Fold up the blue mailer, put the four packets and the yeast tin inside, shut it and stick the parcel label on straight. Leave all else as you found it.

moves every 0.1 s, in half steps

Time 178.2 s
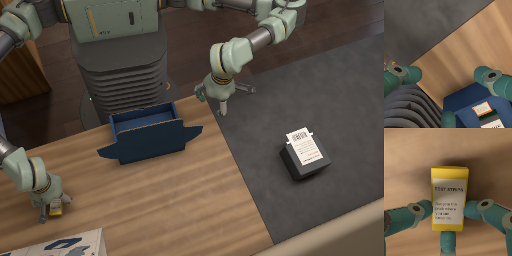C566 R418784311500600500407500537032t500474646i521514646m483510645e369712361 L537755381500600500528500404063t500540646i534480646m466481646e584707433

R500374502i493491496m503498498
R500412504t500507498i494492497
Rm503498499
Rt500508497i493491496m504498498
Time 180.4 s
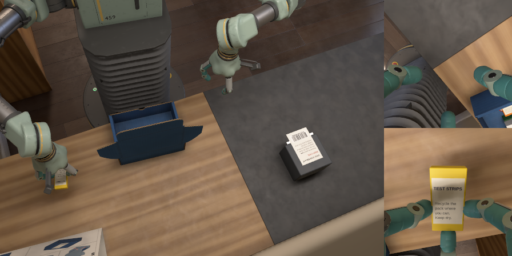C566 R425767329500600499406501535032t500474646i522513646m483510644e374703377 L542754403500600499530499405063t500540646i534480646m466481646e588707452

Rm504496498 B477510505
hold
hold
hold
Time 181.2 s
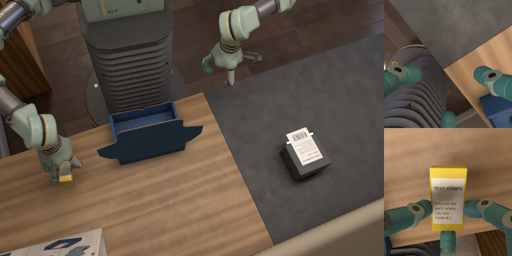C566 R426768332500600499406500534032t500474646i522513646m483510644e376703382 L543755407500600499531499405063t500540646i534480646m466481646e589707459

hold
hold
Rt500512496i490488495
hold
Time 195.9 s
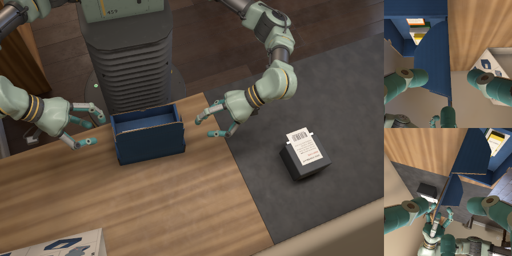C566 R455720341568573503495501600048t500468647i528516647m473516647e369709383 L529747357426563478554537425049t500532647i528484646m472484647e580731437

R546434515421464528500 L521642467505504495500
R548438516422462533500 L519642469505504495500
R556444517425460537500 L507640467
R560450517427460541500 L491638468503502494500
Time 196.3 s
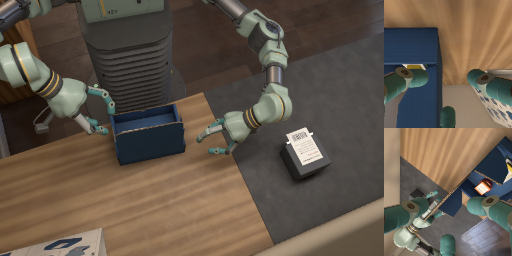C566 R462711342556581484473536589048t500468647i528516647m473516647e375697385 L532768352427565481553537424049t500532647i528484646m472484647e576739434

R564456518429458544500 L462622472
R568460519432458546500 L437606478e455568467
R568466519434458548500 L422586492500500498500e465564480
R568474519436458551500 L426572507
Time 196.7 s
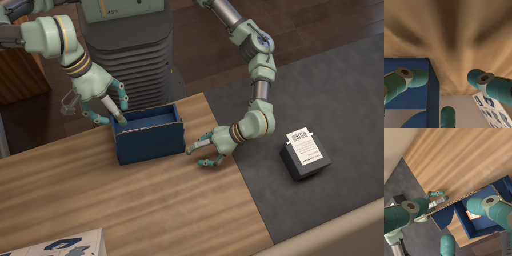C566 R472706344542584466445554564048t500468647i528516647m473516647e386686387 L524784348428567482554537424049t500532647i528484646m472484647e571749430

R566490518439458555500 L445548518
R566506518442458560500 L466526521
R562522518448460563500
R556536515454462560500
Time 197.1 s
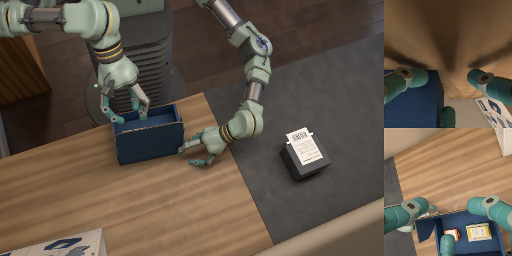C566 R481707346526582448418547534048t500468647i528516647m473516647e398677391 L518789351428567481554537424049t500532647i528484646m472484647e570754432

R545554511464470551500 L497498506
R531566507472478540500
R518556503482486526500
hold
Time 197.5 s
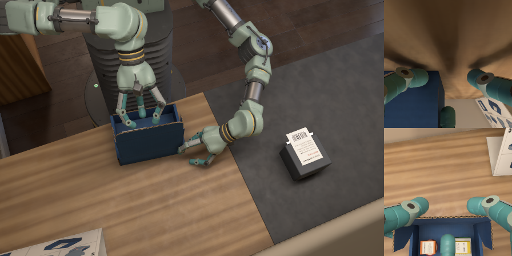C566 R486716346516578439407532517048t500468647i528516647m473516647e407675393 L518790351428567481554537424049t500532647i528484646m472484647e571754432

R502514502
hold
hold
hold
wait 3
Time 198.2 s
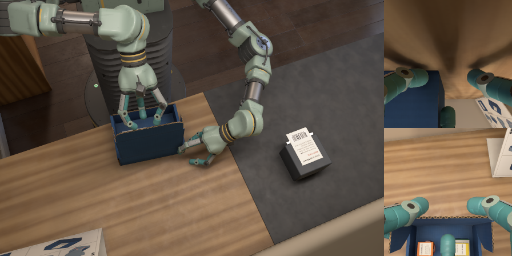C566 R487717346515577438406531516048t500468647i528516647m473516647e408675392 L518789351428567481554537424049t500532647i528484646m472484647e571754432

R496496501
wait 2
R497526493
R500554488
R501584482
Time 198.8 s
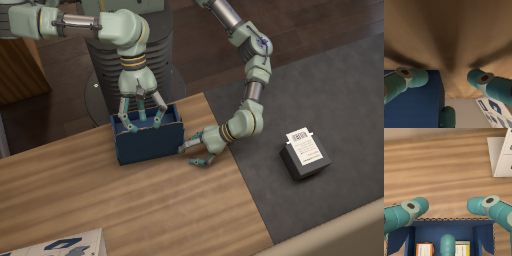C566 R487719346515577438406531516048t500468647i528516647m473516647e408677391 L518789351428567481554537424049t500532647i528484646m472484647e571754432

R503594482
R502592488492500497500
R499582496486500496500
R497562506479500493500
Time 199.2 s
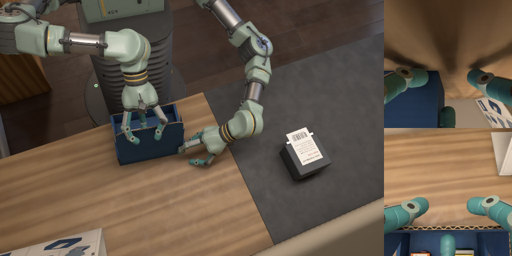C566 R487734343516575436407533515048t500468647i528516647m473516647e408683387 L518790351428567481554537424049t500532647i528484646m472484647e571754432

R496542512475498492500
R496528516471498491500
R496526514469500491500
R495530507465500491500i499501500
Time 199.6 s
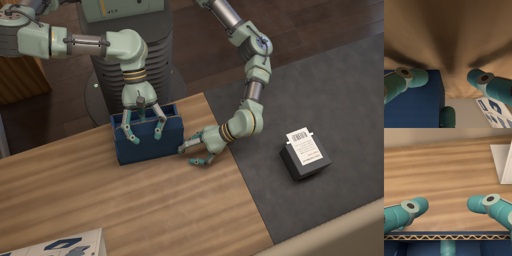C566 R487738345519564425408539509050t500467647i530515647m472516647e407685385 L518789351428567481554537424049t500532647i528484646m472484647e571754432

R498538500465500491500
R499536496473500494500t500501500i496502500
hold
Rt500502500i495502500
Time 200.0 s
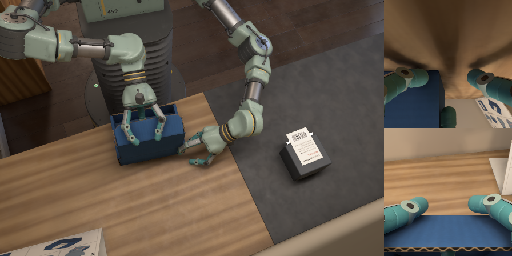C566 R487741344521553418410543504050t500467647i530516647m473516647e409687385 L518789351428567481554537424049t500532647i528484646m472485647e570754432

R498508500i495502500 Lm501499500
Ri495501499
hold
R498494502500500500500
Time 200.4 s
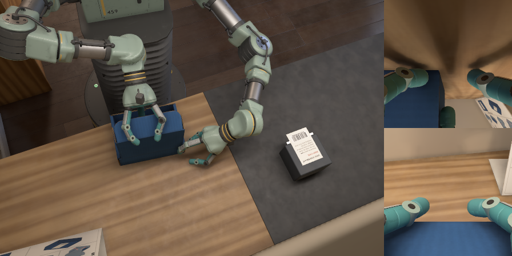C566 R487742344521552417410543503047t500469647i526517646m472516647e409687385 L518789351428567481554537424049t500532647i528484646m472484647e571754432

R504464511510492504500
R512426524519482505500i499499500
R509398546516466504500i500499500
R500388563504454501500
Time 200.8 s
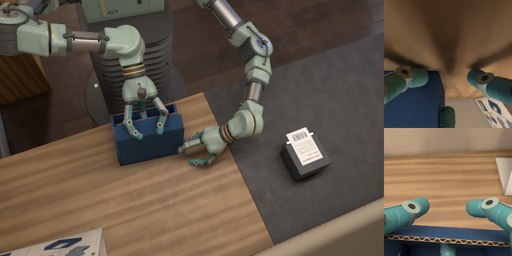C566 R489733348527559424408540498046t500469647i525517646m472516647e406684386 L518790351428567481554537424049t500532647i528484646m472484647e571754432

R491396557493446495500t500499500i502499501
R490410541485442490500
R491422519484440487500
R495432503484440487500i501500500
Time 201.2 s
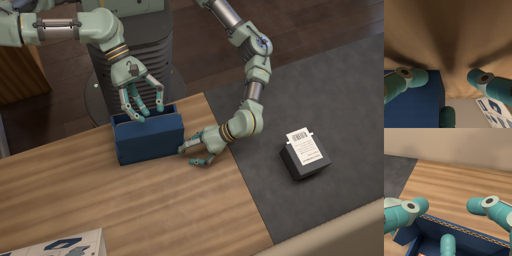C566 R489720354551552432415543469048t500468647i527516647m472516647e391683388 L518789351428567481554537424049t500532647i528484646m473484647e571754432

R505442495484440485500e415558487
R514452488483442481500e432566483
R527468482483444477500
R538482478482448473500
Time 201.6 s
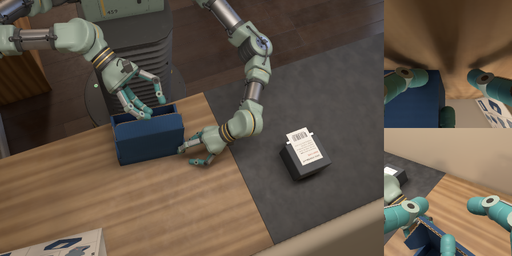C566 R492713352573542447432546443048t500468647i528516647m472516647e379691386 L518789351428567481554537424049t500532647i528484646m473484647e571754432

R542492476484454473500
R542498478486460476500
R531498485489472482500
hold
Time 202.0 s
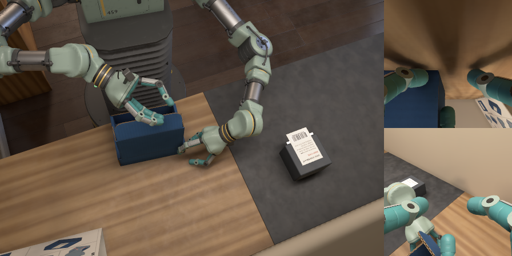C566 R498712349587529460450548428048t500468647i528516647m472516647e377702382 L518790351428567481554537424049t500532647i528484646m473484647e571754432

R506496499
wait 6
R499498504
hold
hold
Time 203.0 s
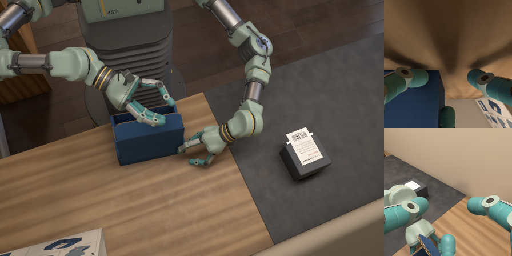C566 R499712349588528461452548426048t500468647i528516647m472516647e378704381 L518789351428567481554537424049t500532647i528484646m473484647e571754432

R498514514
R496530526498498498500
R493540529499498496500
R491540531497498493500
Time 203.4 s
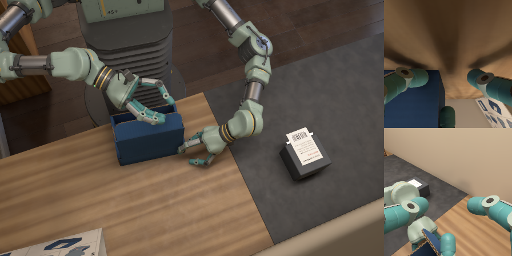C566 R498716352589526462453548426046t500468647i528516647m475514646e377707381 L518789351428567481554537424049t500532647i528484646m473484647e571754432

R489542535496500489500m498501500
R488548539494500487500
R488556537493500483500m494503501
R489560531493500481500m492504502
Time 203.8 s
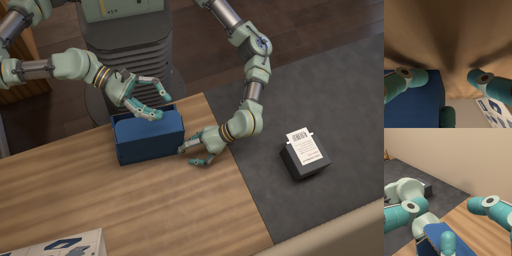C566 R496722357590520461456548424044t500468647i528516647m477513645e374717379 L518789351428567481554537424048t500532647i528484646m472484647e571754432

R493560521493500481500m491505502e491626493 Le495502495
R494560513493500483500m491506502e496638497
R495558505494500485500m492505501e508650503 Lm499500500
R498556500494500487500m493504501e513656510
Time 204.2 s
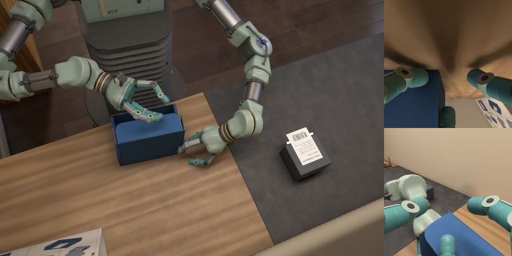C566 R495730359591511461461550423049t500468647i528516647m471516647e373735379 L518789351428567481554537424049t500532647i528484646m472484647e570754432

R499554492496500487500e518650517
R500550488496500489500m496503500e517630521 Lm501500500
R500538488m497503500e513594518 Lm501500500
hold
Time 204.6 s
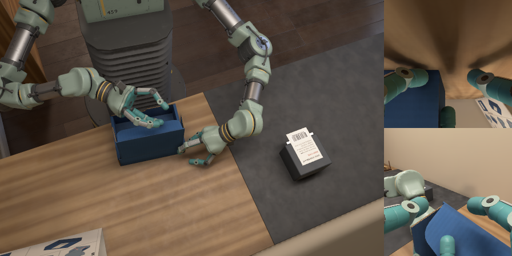C566 R495737357592506461463550422049t500468647i528516647m471516647e375754381 L518789351428567481554537424049t500532647i528484646m472484647e571755432

Rm498503501
hold
hold
hold
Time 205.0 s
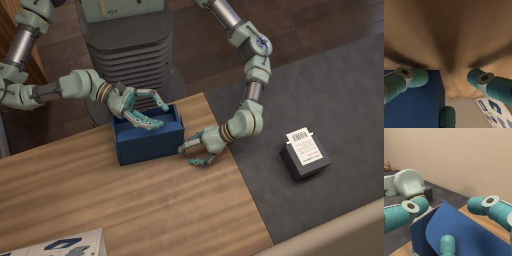C566 R495738357592505461463550422049t500468647i528516647m471516647e375757382 L518789351428567481554537424048t500532647i528484646m473484647e571755432

R502494498506504513500t500496500i504502500m494505500
R505490497514508528500t500489500i510506500m487510500
R507482495523512546500i509505500m486510499
R507482493530518557500m487510499
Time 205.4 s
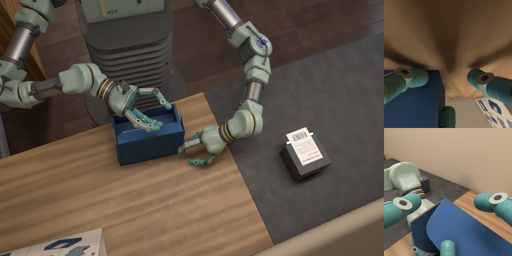C566 R496737356589520458454550427068t500458647i536521647m462521646e377749379 L518789351428567481554537424048t500532647i528484646m473484647e571755432

R509484491535522562500
R512488490537528564500
R514494488539532563500 Lm500499500
R514498486541536561500m498503500
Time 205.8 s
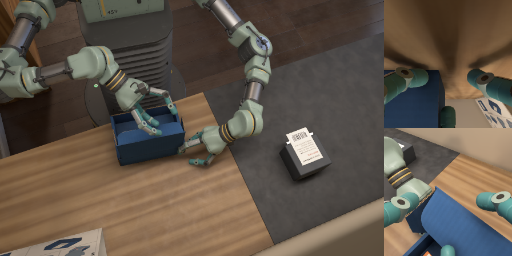C566 R498737354571554454430544444074t500457647i537521647m457524646e387725375 L518789351428567481554537424048t500532647i528484646m473484647e571755432

R512500486542538557500m500503501
R510502485544540553500m501502501
R506504485545542549500m502501501
R504508484546546545500m502501501 Lm500499500
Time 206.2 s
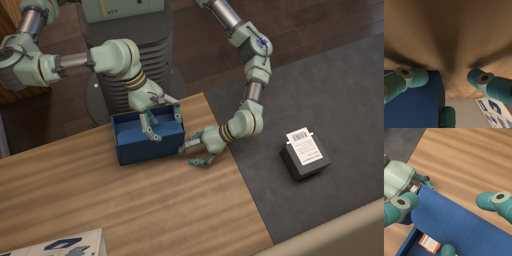C566 R499738351543580459410532469073t500457647i537521647m459524646e403707376 L518789351428567481554537424049t500532647i528484646m472484647e571755432

R500510484548548542500m502501501
R498512486549548538500m502501501
R494514487551550534500m502500500
R492514489552550530500m502500500
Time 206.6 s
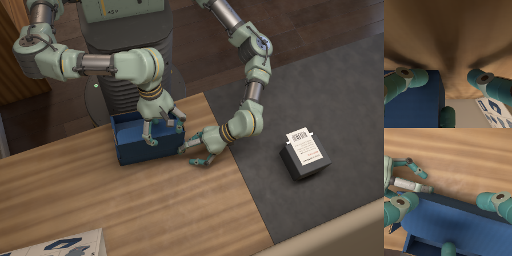C566 R498740349517595474401517499072t500455647i537521647m462523647e419699380 L518789351428567481554537424049t500532647i528484646m472484647e571755432

R487518490554550529500m502500500
R487526492553548526500t500502500i499500500m501499500 Lm500500499
R487530494541536521500t500509499i493496498m506495498
Rt500517499i484494497m513491497 Lm500498500
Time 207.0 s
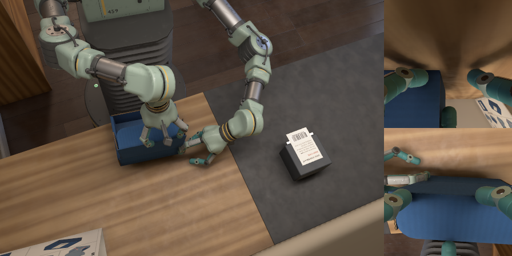C566 R497740349505600496403506523075t500449646i542516646m465521646e433696385 L519789351428567481554537424048t500532647i528484646m472485646e570755432

Rt500519499i480496497m513491497
Ri478496496m510493497
Rt500518498i478496496m511493497
Rt500517498i477496495m513493496 Lm500498500
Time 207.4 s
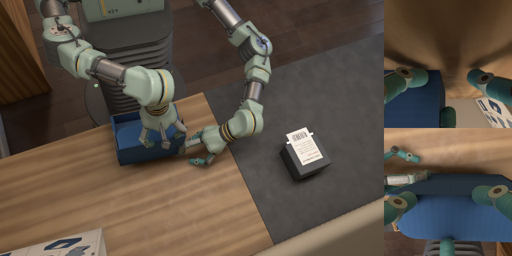C566 R497740348505600498403505525067t500455645i540513646m467518646e435696386 L518789351428567481554537424049t500532647i528484646m472485646e570755432

R492530501502504510500
R496512499495502509500t500510500i482500497m509496498 Lm500498500
R501494496485502506500t500505501i486503499m505498499
R501488496477502503500t500501501i489504499m503499499
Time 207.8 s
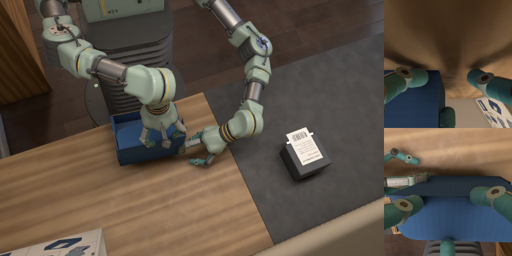C566 R497739348504600495403505525062t500463645i538513646m465520646e435696386 L518790351428567481554537424049t500532647i528484646m472484646e570755432

R500486500472504500500t500498501i492505499m502500499
Rt500495501i495505499m502499499
Rt500495501i503507500m500501500 Lm501499501
R497492504492500499500i505505501m498501501
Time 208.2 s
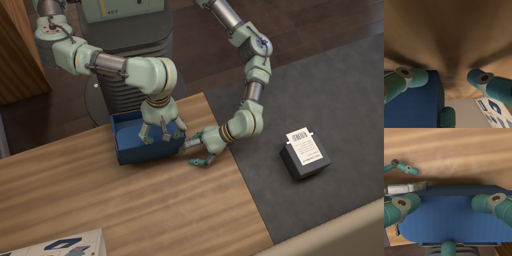C566 R497738348504599485404508526064t500459646i532518645m464521646e432694386 L518789351428567481554537424049t500532647i528484646m472484646e571755432

R498496502
Lm501499500
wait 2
Rm501498500
R496500501500500500500 Lm501500499
Rm502497500
hold
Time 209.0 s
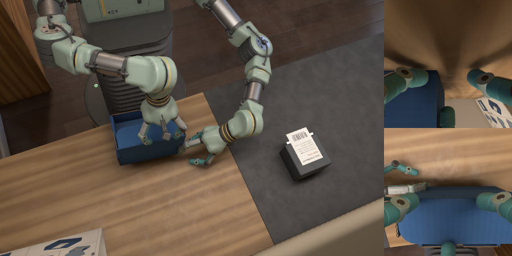C566 R497738347504598483404509526071t500457646i537522646m462522647e431694385 L518789351428567481554537424048t500532647i528484646m473484646e571755432

hold
R499498494502500500500t500495500i505502500m498500500
R500500488504500501500t500491500i508505500m493503500
R502508488512500502500i508504500m491504500
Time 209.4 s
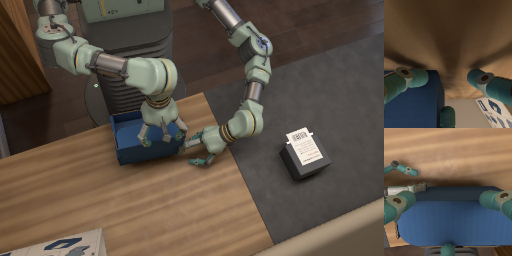C566 R497738346504599485404508526082t500451646i542524646m457524647e432694386 L518789351428567481554537424048t500532647i528484646m473484646e571755432

R499518494519500505500m493503500 Lm499500500
R498526502527500506500m496501500
R495532509529500509500
R493534517525500506500m501499500
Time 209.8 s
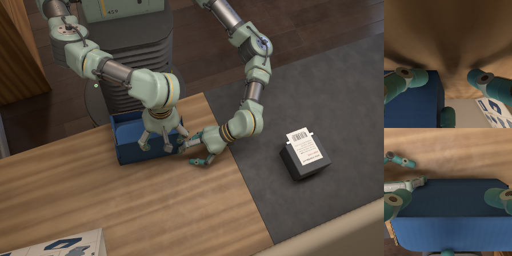C566 R497742347500600498404501526091t500448646i545526646m451528647e439697387 L518789351428567481554537424049t500532647i528484646m472484646e571755432

R492534523519500505500
R493526521m503498500
hold
Rm503497500
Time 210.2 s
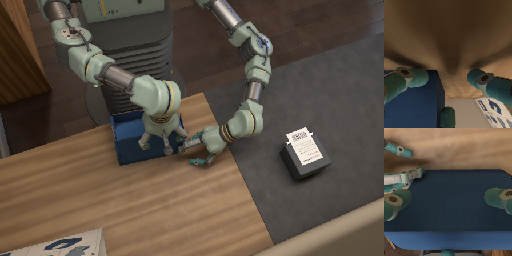C566 R497745349499600505404497526090t500448646i545526646m453527646e441699387 L518789351428567481554537424049t500532647i528484646m472484646e571755432

Rm503497500
R497500504500500500500m503498500
Rm503498500
hold
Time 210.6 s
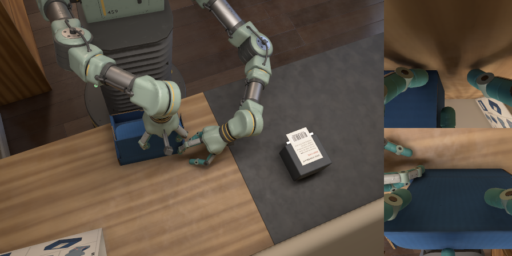C566 R497746349498600505404497526089t500448646i545526646m454527646e441699387 L518789351428567481554537424049t500532647i528484646m472484646e571755432

hold
R494500513t500504500i496498500m505497500
R490498523t500512500i489494500m511493500
R490496527t500512500
R488496524t500512500i490494500m510493500
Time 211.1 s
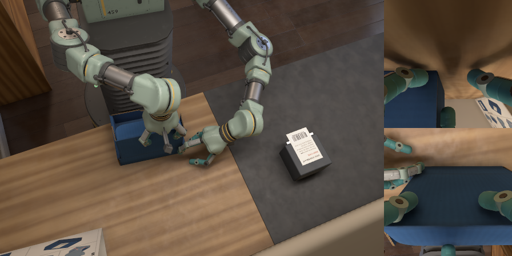C566 R496746351498600505404497526071t500458646i537521646m462523646e438699386 L518789351428567481554537424049t500532647i528484646m472484646e571755432

R490500525t500504499i494497499m506496499
R489504531t500516496i479489494m522487494
R486510540t500528490i465481484m537478483
R484514548t500533487i461479478m544475477
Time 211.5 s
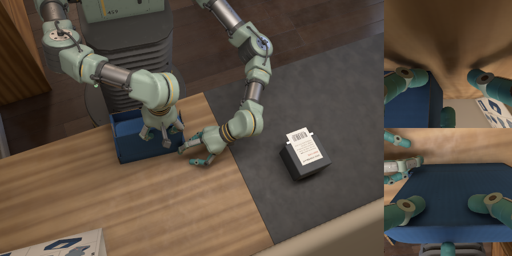C566 R495746355498600504404497526052t500468644i527511644m464521647e434698384 L518789351428567481554537424049t500532647i528484646m472484646e571755432

R482518552498500498500t500522491i472488485m538478480
R484520554492500497500t500511497i485497496m528484486
R481524556479500495500t500500504i499504506m506498501
R481526558465500491500t500495505i506507509m499503504
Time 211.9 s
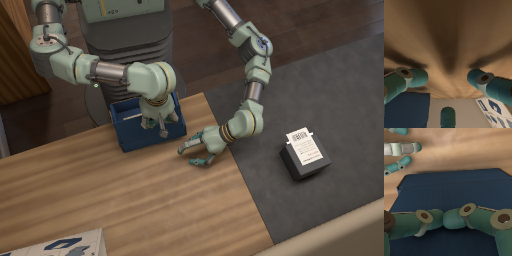C566 R493750362499600501404499526007t500488639i507499636m487506641e426700381 L518789351428567481554537424049t500532647i528484646m472484646e571755432

R481528558455500489500t500493504i509508508m495504504
R483532558452500486500t500500503i504503506m500501503
R483536556450500486500t500507500i495498500m505498501e466522487
R486542554450500484500t500518493i480489488m519489492
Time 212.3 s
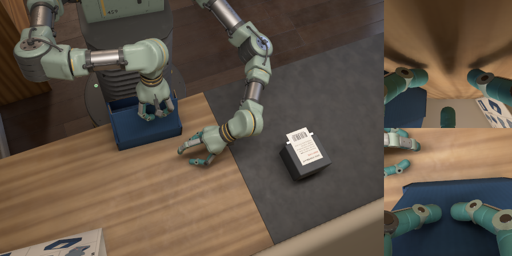C566 R491754370505597477404511525017t500485644i513503644m483510645e418701379 L518789351428567481554537424049t500532647i528484646m472484646e571755432

R486550550450500486500t500519490i478487485m523486487
R487550545451500486500t501510495i490494493m512492493
R489544531463500490500t501505498i495502499m507493497
Rt501502500i498504501m502495499
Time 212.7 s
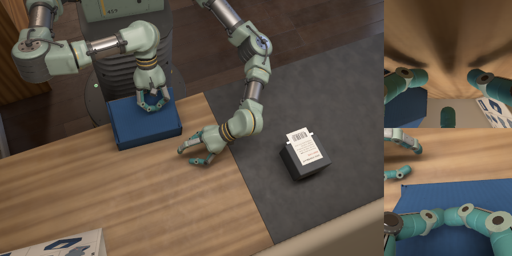C566 R489759377512588453405524521006t500490642i507499640m488509644e417703379 L518789351428567481554537424049t500532647i528484646m472484646e570755432

Rt501500501i501506503m500495500
Rt501498501i503506503m499496500
Rt500497501i504506503m499497500
Rt500496502m499499501
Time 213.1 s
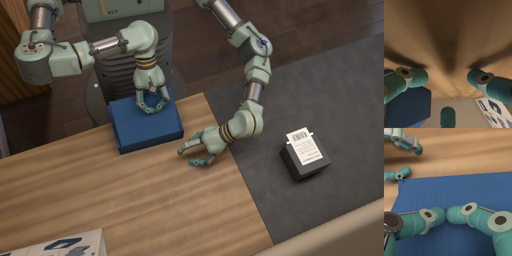C566 R490762377513586450406526520010t500488643i510502643m485508646e418703378 L518790351428567481554537424049t500532647i528484646m472484646e570755432

Ri503504502m499500500
Rt500497502i502503502m500501500
Rt500497502i502503502
hold
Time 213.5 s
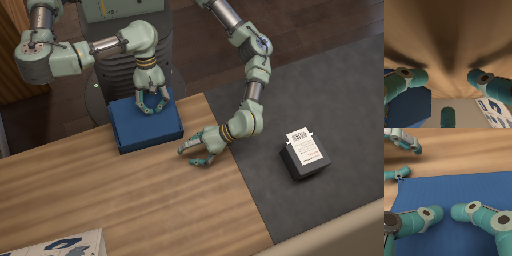C566 R489762377513586450406526520017t500485645i513505645m482510647e418704378 L518789351428567481554537424049t500532647i528484646m472484646e571755432

Ri501503501
hold
R497498504504496503500i500501500m501499500
R494492513514490504500t500500499i499500500m501500500
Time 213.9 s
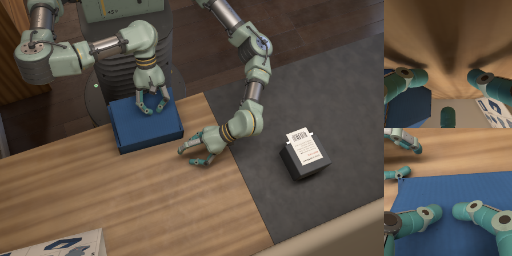C566 R489762377513586450405526519019t500484646i515506645m482511647e418704378 L518789351428567481554537424049t500532647i528484646m472484646e571755432

R493488521523486508500t500499500i501500500m499501500
R490484525533488509500t500498500i502501500m498501500
R490486525537494512500t500496500i503502500m497502499
R491486521537498512500t500492500i506505500m496502499
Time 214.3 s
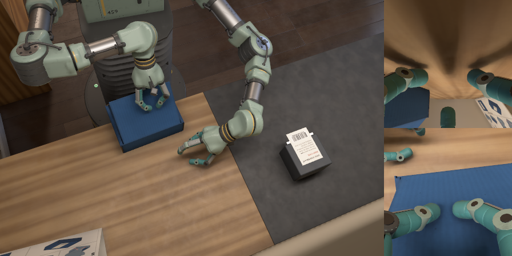C566 R488760381511593465403518518027t500481646i518505645m477514648e416704378 L518789351428567481554537424049t500532647i528484646m472484646e571755432

R493490521529500509500t500482500i514513500m489506498
R492496523519500505500t500475500i522518501m484509498
R490502523t500478499i521518500m484508498
Rt500492500i515516499m488506498
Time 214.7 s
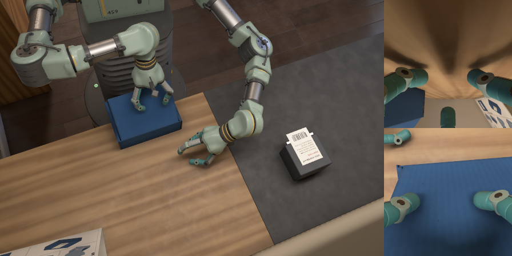C566 R488760384508596475403513519074t500455646i540520646m460523646e416705378 L518789351428567481554537424049t500532647i528484646m472484646e571755432

Rt500502501i508512499
Rt500505501i502508500m498501500
Ri498504501m501499501
Rt500508498i490495500m510494500
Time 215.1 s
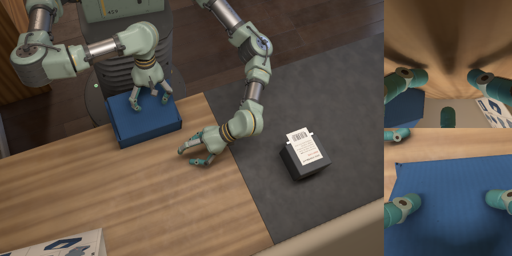C566 R487760384508597475403513519080t500459647i545527646m456526645e416705378 L518789351428567481554537424049t500532647i528484646m472484646e571755432

R498498502500500500500t500521494i471482494m529483494
Rt500532487i456474483m543475483
Rt500526489i462480484m536479484
Rt500516495i475489490m524486489
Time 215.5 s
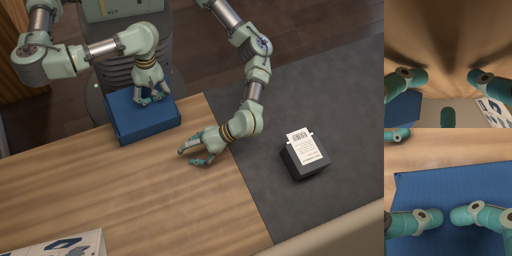C566 R487760384508596475403513519011t500487637i511502634m486508638e416705378 L518789351428567481554537424049t500532647i528484646m472484646e571755432

Rt500505502i495502503m508496499
Rt500499505i506510510m501498503
Rt500496504i511513510m497499503
Rt500497503m498497502
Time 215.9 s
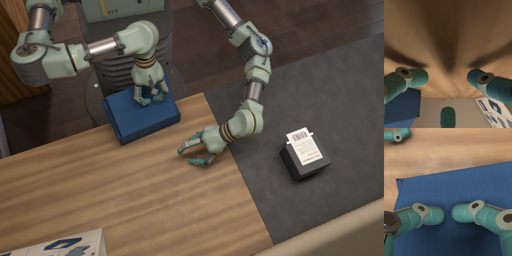C566 R487760385508597475403513519018t500486642i517507643m483509643e416705378 L518789351428567481554537424049t500532647i528484646m472484646e571755432

Rt500509500i493500499m510491497 L501494504t500504500i503498500m496498500
Rt500520491i474488485m524485486 L521482519t500513500i510494500m489494500
Rt500522488i471486482m526485483 L545466539t500520500i517490500m482490500
Rt500514492i484494492m519490489 L565446565505504497500t500525500i522487500m478487500
